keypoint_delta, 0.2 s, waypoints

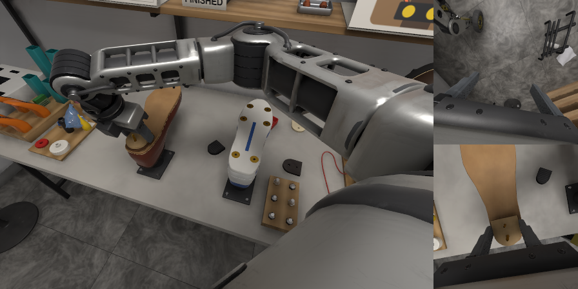R -201 367 338, 9 96 28, 95 0 -31, 55. L -542 388 -222, 0 100 0, -85 0 -52, 110. Base. Head -32 50. Camera 1305, 0 77 64, 100 0 0

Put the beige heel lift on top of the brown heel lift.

R500501500475500508525500492 L500500500 B500500500 E500500
